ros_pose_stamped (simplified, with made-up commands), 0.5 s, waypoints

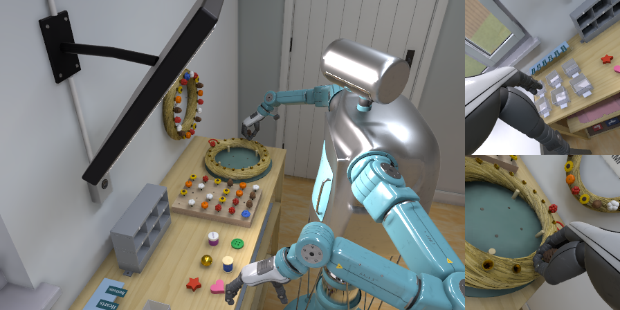R 370 -638 35, 1 -1 -100, 98 20 1, 0, tips 17 47 118, 23 53 122, 5 51 120. L 322 442 273, 0 0 -100, -100 0 0, 96, tips 15 12 123, 21 -106 124, 4 -106 125. Base. Camera 333 990 1026, 6 -83 -56, -100 -7 -1
right_pose: {position: {x: 0.3702, y: -0.6379, z: 0.0352}, orientation: {x: 0.631, y: 0.776, z: 0.001, w: 0.005}}
right_gripper: {position: 0.0000}
right_thumb: {thumb_x: 0.0175, thumb_y: 0.0471, thumb_z: 0.1183}
right_index: {index_x: 0.0227, index_y: 0.0531, index_z: 0.1221}
right_middle: {middle_x: 0.0051, middle_y: 0.0508, middle_z: 0.1196}
left_pose: {position: {x: 0.3215, y: 0.4419, z: 0.2727}, orientation: {x: -0.707, y: 0.707, z: -0.001, w: 0.000}}
left_gripper: {position: 0.0960}
left_thumb: {thumb_x: 0.0151, thumb_y: 0.0120, thumb_z: 0.1231}
left_index: {index_x: 0.0212, index_y: -0.1056, index_z: 0.1242}
left_middle: {middle_x: 0.0041, middle_y: -0.1062, middle_z: 0.1253}
base: {forward: 0.0000, left: 0.0000, turn_left: 0.000}

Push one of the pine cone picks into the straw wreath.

right_pose: {position: {x: 0.3672, y: -0.6379, z: 0.0167}, orientation: {x: 0.631, y: 0.776, z: -0.001, w: 0.002}}
right_thumb: {thumb_x: 0.0193, thumb_y: 0.0653, thumb_z: 0.1105}
right_index: {index_x: 0.0204, index_y: 0.0417, index_z: 0.1187}
right_middle: {middle_x: 0.0054, middle_y: 0.0441, middle_z: 0.1180}
left_pose: {position: {x: 0.3228, y: 0.4410, z: 0.2724}, orientation: {x: -0.707, y: 0.707, z: 0.000, w: 0.000}}
base: {forward: -0.0001, left: 0.0000, turn_left: 0.000}
